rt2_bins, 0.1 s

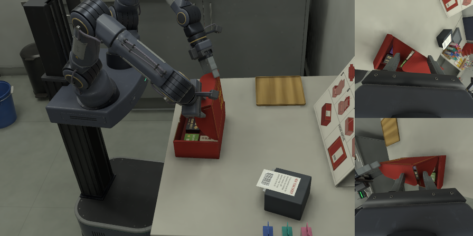R 503 -268 1029, 13 63 -77, 10 -78 -62, 48. L 500 -88 1034, 41 -40 -82, 48 -67 57, 74. Base. Camera 817 -1382 1885, -27 74 -61, 96 26 -10

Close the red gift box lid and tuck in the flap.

0 125 127 128 133 128 133 136 126 128 127 127 130 124 84 128 128 128
